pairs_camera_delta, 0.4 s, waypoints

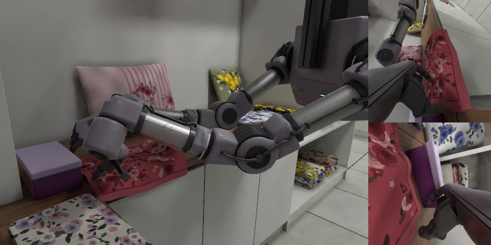R -344 91 882, -56 63 54, -63 9 -77, 36, tips 15 11 125, 24 81 126, 5 43 74, -11 40 66, -27 38 59. L -220 131 730, -57 63 53, -39 35 -85, 35, tips 15 -12 124, 24 -81 126, 5 -44 74, -11 -40 66, -27 -38 59. Base. Camera 376, 1 -96 -27

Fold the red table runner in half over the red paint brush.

R: position x=-2 y=+11 z=-1 rotation rx=+0.0 ry=+6.0 rz=+1.6 grip=+1 thumb thumb_x=+0 thumb_y=+0 thumb_z=+0 index index_x=+0 index_y=+0 index_z=+0 middle middle_x=+0 middle_y=+0 middle_z=+0 ring ring_x=+0 ring_y=+0 ring_z=+0 little little_x=+0 little_y=+0 little_z=-1 | L: position x=-9 y=+9 z=+0 rotation rx=+0.3 ry=+0.6 rz=-0.2 grip=-1 thumb thumb_x=+0 thumb_y=+0 thumb_z=+0 index index_x=+0 index_y=+0 index_z=+0 middle middle_x=+0 middle_y=+0 middle_z=+0 ring ring_x=+0 ring_y=+0 ring_z=+0 little little_x=+0 little_y=+0 little_z=-1 | base forward=+0 left=+0 turn_left=+0.0
